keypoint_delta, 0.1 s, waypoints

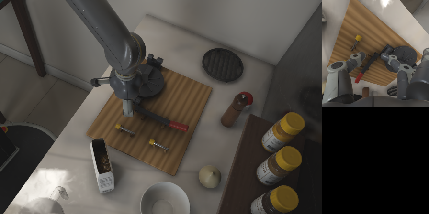R -8 852 541, 4 99 10, -13 -9 99, 43, tips 0 -40 176, 30 125 157, 0 26 178, -30 122 159. Camera 962, 11 85 52, 99 -12 0

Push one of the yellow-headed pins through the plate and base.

R490502482501500515511500492t500512500i500500501m500498500r500503497
